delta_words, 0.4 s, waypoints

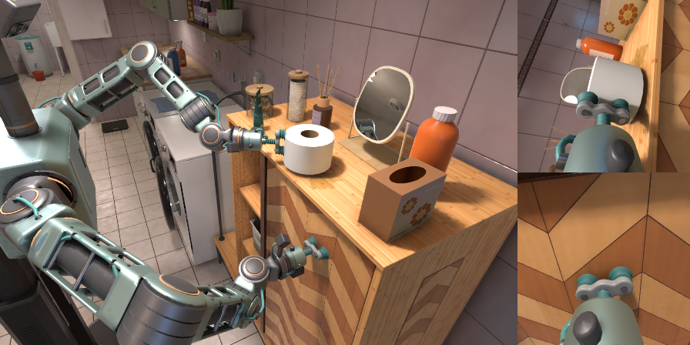R 155 583 548, 89 0 45, 45 -17 -88, 0. L 67 380 720, 99 1 -15, 0 100 2, 0. Camera 1646, 0 55 84, 100 0 0

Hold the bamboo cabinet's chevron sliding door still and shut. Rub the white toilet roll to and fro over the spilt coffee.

R right 2 away 1 tipaway 0 L left 41 away 72 ccw 6 tipright 1
